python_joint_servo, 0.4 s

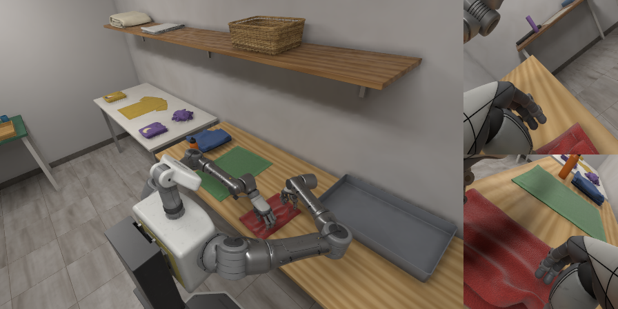R joints 66 45 -65 97 89 -60 -23, 651 -82 69, -2 -10 -99, 13 99 -10, 52, tips 13 17 134, 25 85 135, 7 85 135, -12 85 131. L joints 64 44 -77 124 76 -39 -8, 463 -56 69, -2 -17 -98, 13 98 -18, 56, tips 12 -13 134, 25 -85 135, 7 -85 135, -12 -86 132. Torso joints 692. Base. Camera -189 -608 1131, 54 61 -58, 70 -71 -9
right.servo_j([1.144, 0.779, -1.136, 1.689, 1.553, -1.053, -0.396])
right.gripper.move(0.052)
right.move_thumb(0.013, 0.017, 0.134)
right.move_index(0.025, 0.085, 0.135)
right.move_middle(0.007, 0.085, 0.135)
right.move_ring(-0.012, 0.085, 0.131)
left.servo_j([1.117, 0.760, -1.340, 2.163, 1.326, -0.687, -0.141])
left.gripper.move(0.056)
left.move_thumb(0.012, -0.013, 0.134)
left.move_index(0.025, -0.085, 0.135)
left.move_middle(0.007, -0.085, 0.135)
left.move_ring(-0.012, -0.086, 0.132)
torso.move(0.692)
base.move(0.000, 0.000, 0.000)

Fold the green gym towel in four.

right.servo_j([1.178, 0.815, -1.058, 1.729, 1.648, -1.026, -0.398])
right.gripper.move(0.062)
right.move_thumb(0.012, 0.010, 0.134)
right.move_index(0.025, 0.091, 0.135)
right.move_middle(0.007, 0.091, 0.135)
right.move_ring(-0.012, 0.092, 0.131)
left.servo_j([1.270, 0.811, -1.299, 2.234, 1.430, -0.830, -0.049])
left.gripper.move(0.065)
left.move_thumb(0.011, -0.009, 0.134)
left.move_index(0.025, -0.092, 0.135)
left.move_middle(0.007, -0.093, 0.135)
left.move_ring(-0.012, -0.093, 0.132)
torso.move(0.691)
